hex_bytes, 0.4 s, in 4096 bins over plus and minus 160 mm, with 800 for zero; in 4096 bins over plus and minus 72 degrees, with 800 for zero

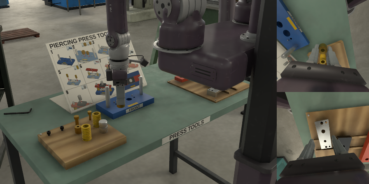R 357 556 1316, 0 100 0, -69 -1 72, 58. L -72 500 1030, 0 100 -1, 7 -1 -100, 29. Base. Camera 594, -1 42 91, 100 2 0

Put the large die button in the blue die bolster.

7FD8058038008008006209043B08BB8017FA674FFF800800800
